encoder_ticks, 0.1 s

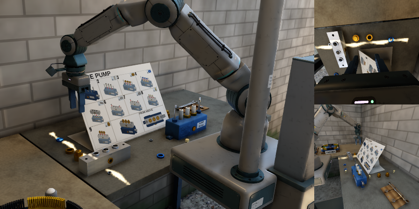R joints -59 41 -29 84 21 61 109, 504 375 179, 0 -1 -100, 99 12 0, 45. Torso joints 577. Base. Camera -537 845 587, 74 -59 -33, -61 -79 4
1377,2516,1716,2999,2285,2741,3287,45,577,0,0,2048

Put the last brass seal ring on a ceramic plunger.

1394,2601,1742,2940,2309,2710,3290,45,577,0,0,2048
